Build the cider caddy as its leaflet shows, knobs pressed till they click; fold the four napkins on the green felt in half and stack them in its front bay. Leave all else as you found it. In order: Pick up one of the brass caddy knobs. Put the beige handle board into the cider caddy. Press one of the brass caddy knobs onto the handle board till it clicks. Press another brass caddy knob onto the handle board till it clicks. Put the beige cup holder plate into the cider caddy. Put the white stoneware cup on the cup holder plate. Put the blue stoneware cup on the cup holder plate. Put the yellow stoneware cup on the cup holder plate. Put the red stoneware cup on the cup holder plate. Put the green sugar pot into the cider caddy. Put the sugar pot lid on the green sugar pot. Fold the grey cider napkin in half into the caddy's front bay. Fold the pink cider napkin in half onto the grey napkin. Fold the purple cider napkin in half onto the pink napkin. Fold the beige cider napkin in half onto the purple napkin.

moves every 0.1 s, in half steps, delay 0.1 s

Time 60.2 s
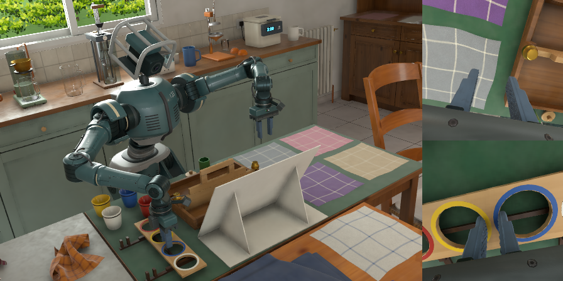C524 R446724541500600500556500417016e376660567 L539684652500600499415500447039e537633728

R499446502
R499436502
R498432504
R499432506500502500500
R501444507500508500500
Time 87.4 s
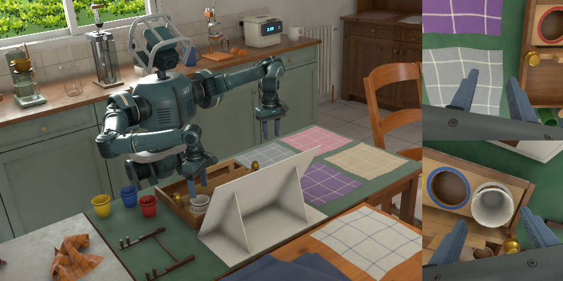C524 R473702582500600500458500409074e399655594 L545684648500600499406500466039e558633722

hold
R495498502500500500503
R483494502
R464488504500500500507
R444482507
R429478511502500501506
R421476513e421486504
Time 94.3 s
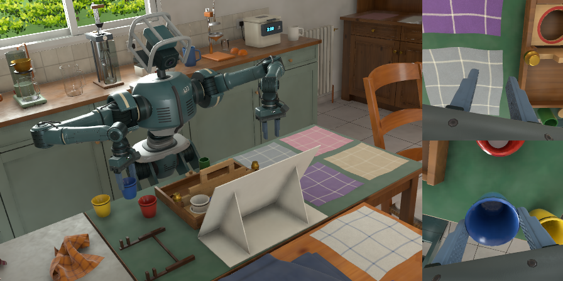C524 R404702611500600500458500409067e330654623 L545684648500600499406500466039e558632722

R546446468
R557464460e560494441 Le499500502
R565480453
R570488448
R572492447
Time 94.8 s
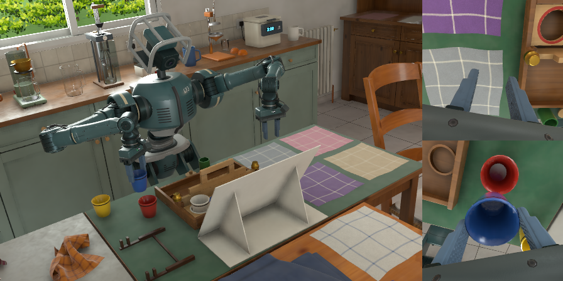C524 R418693601500600500458500409067e343653611 L545684648500600499406500466039e558632722

R574494448
R575494447
R574494448
R573494450
R577494461
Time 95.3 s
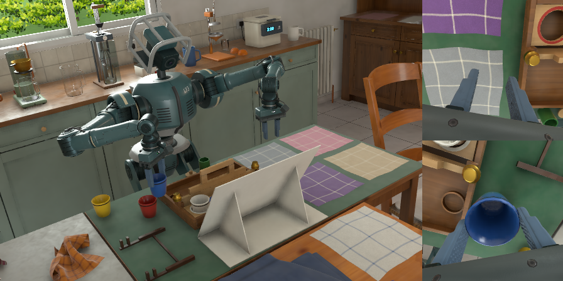C524 R438691587500600500458500409067e364652599 L545684648500600499406500466039e558632722

R582496473e579486482
R586498486
R589498494
R589500501
R587502507
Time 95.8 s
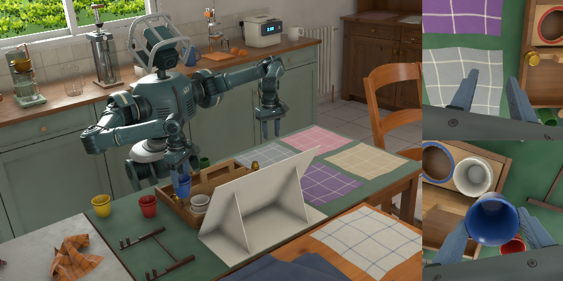C524 R461690581500600500458500409067e386650594 L545684648500600499406500466039e558632722

R584508521
R579512534
R571516541
R564520542
R550528535
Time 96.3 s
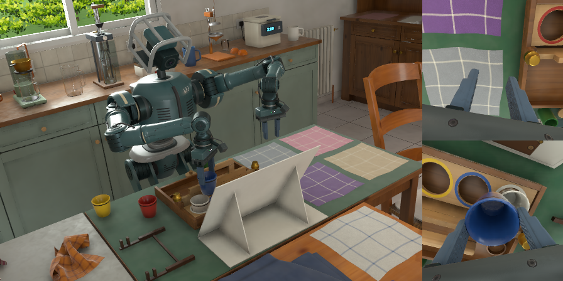C524 R483693589500600500458500409067e407650596 L545684648500600499406500466039e558632722

R535534525
R519530512
R510522507
R504510502
hold
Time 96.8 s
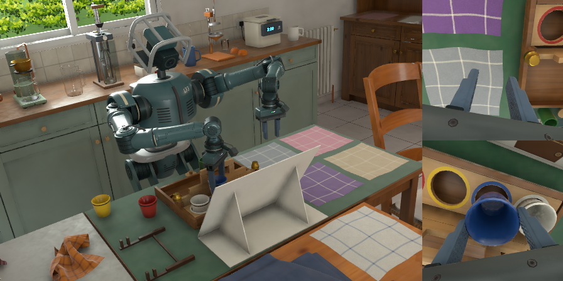C524 R490701594500600500458500409067e415653598 L545684648500600499406500466039e558632722

hold
hold
R499504502
R499510502
R499520502
R500526500
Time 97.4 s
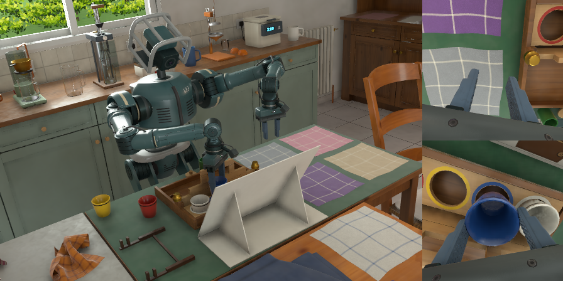C524 R490702594500600500458500409067e415654598 L545684648500600499406500466039e558632722

R500528500
R500530500
R500530500
R500526500
R500518500
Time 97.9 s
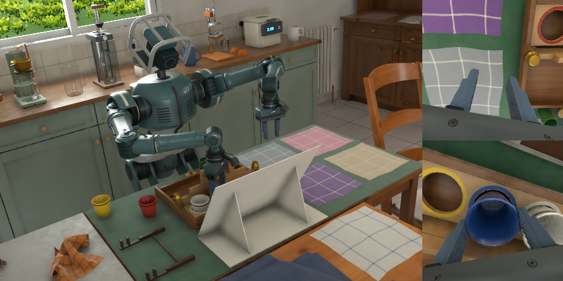C524 R490711594500600500458500409067e415659598 L545684648500600499406500466039e558632722

R500512500
R500508500
R500506500
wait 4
R500500500
R500498500
R500498500500500500507
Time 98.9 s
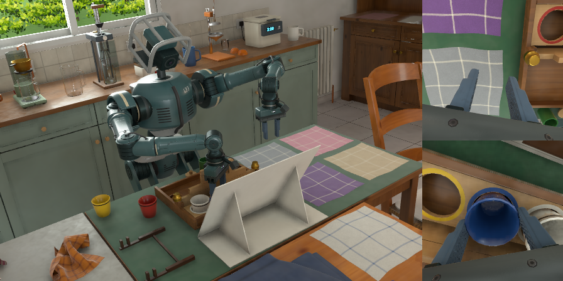C524 R490713594500600500458500409067e415660598 L545684648500600499406500466039e558632722

hold
hold
hold
R500492500
R500480500
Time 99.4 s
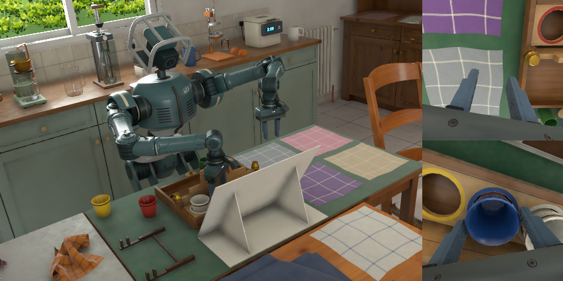C524 R490713594500600500458500409074e415660598 L545684648500600499406500466039e558632722

R500466500
R500456500
R500456500
R500466500
R500480500
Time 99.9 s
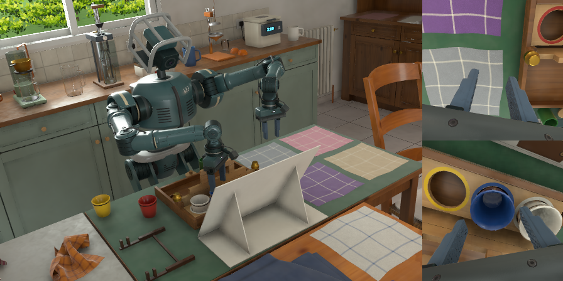C524 R490702594500600500458500409074e415655598 L545684648500600499406500466039e558632722

R500490500
hold
hold
R491496495500500500503
R479490489500500500511
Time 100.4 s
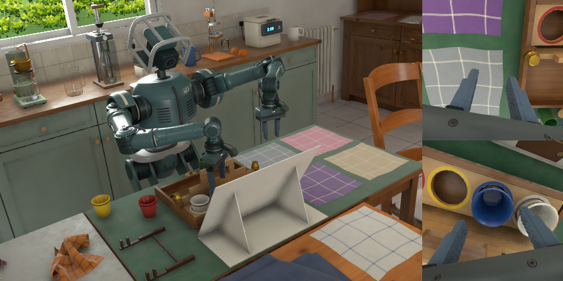C524 R490701594500600500458500409074e415654598 L545684648500600499406500466039e558632722

R462480478
R447474472500500500505
R434472470
R426476477
R421484486
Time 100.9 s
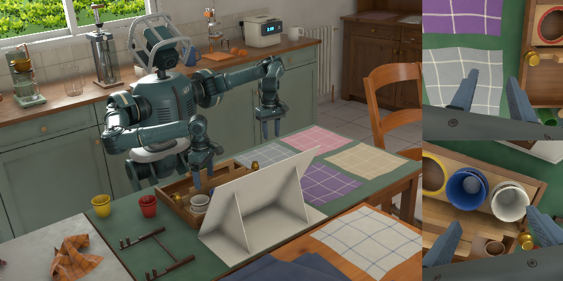C524 R474694587500600500458500409090e400652595 L545684648500600499406499466039e558632722

R418494493
R416498497
R417498500
R418498502
R417500504
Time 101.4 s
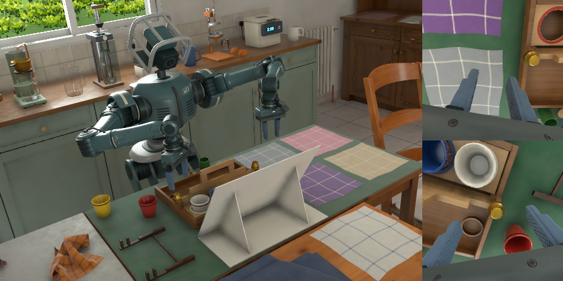C524 R454693587500600499458500409090e382652594 L545684648500600499406499466039e558632722

R415502508
R416506510
R417508513
R417508516
R417508516
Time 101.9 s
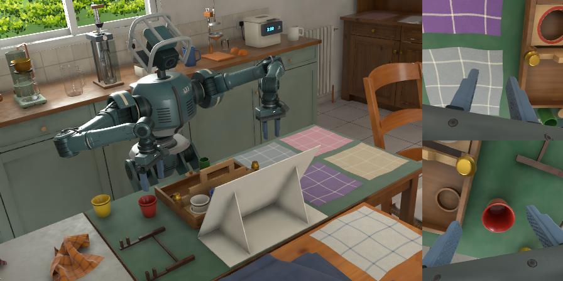C524 R428695590500600500458500409090e355654603 L545684648500600499406499466039e558632722

R418508514
R418508514
R417508516
R416508515
R417506513
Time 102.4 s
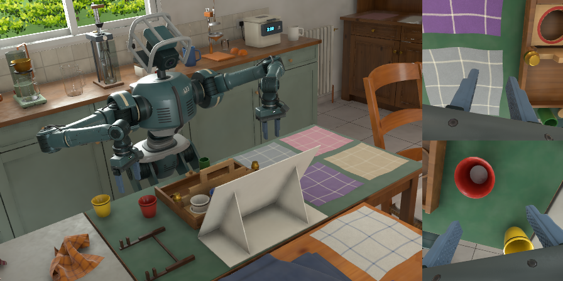C524 R408697594500600500458500409090e338654614 L545684648500600499406499466039e558632722

R416508515
R418510514
R423514514
R433520512e464502565
R450532510e473504551
